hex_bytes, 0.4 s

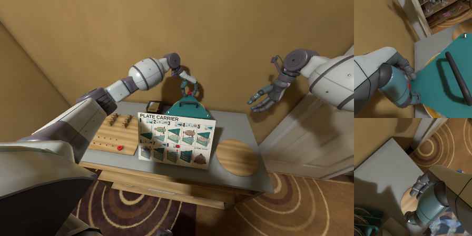R 422 419 507, -71 70 -8, 70 71 4, 44, tips 22 26 153, 30 90 154, 6 90 154. L 85 481 709, 0 100 -1, -99 0 -15, 38, tips 21 -29 153, 30 -85 154, 5 -90 155. Base. Head 22 46. Camera 708, 0 72 70, 100 0 0

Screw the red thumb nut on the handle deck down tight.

800800800800800800A1780080080080080080080080080077A684803800800800B5680080080080080080080D8137F4800800800800800
